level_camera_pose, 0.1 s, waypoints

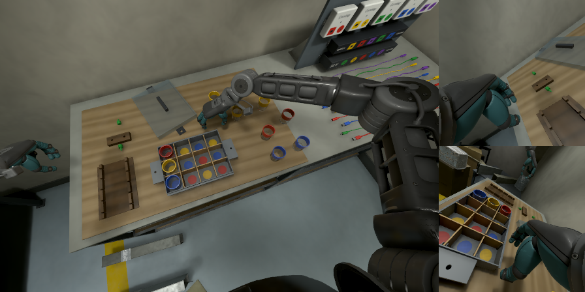R -22 583 357, -1 100 1, -99 -1 -14, 61, tips 15 9 125, 24 85 126, 6 85 126, -10 40 66. L -525 496 164, 0 100 0, 33 0 -94, 27, tips 15 -26 124, 23 -68 125, 6 -68 125, -10 -40 66. Base. Camera 696, 0 91 40, 100 0 0
R494646339499600501401499486061t500500500i500500500m500500500r500500500 L369624291500600500533500406027t500500500i500500500m500500500r500500500 B500500500

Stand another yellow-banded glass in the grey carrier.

R506646350499600501401499511062
